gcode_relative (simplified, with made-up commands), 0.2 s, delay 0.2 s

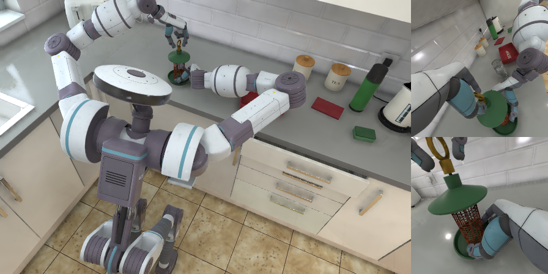R 719 37 932, 18 68 -71, 97 -22 4, 41, tips 31 17 153, 26 102 155, 8 54 91. L 725 57 1130, 3 -9 -100, -48 87 -10, 16, tips 21 -33 153, 23 -83 155, 8 -54 93. Camera -503 -380 1958, 63 13 -76, 27 -96 6

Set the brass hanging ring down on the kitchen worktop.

T1 G91 G1 X0.0 Y-0.1 Z0.0 A0.0 B0.0 C0.0 S44.5
T2 G91 G1 X0.3 Y0.3 Z-2.2 A0.7 B0.5 C0.0 S6.4
T2 M100 (thumb) 0.1 -1.4 0.0
T2 M100 (index) 0.0 3.2 0.1
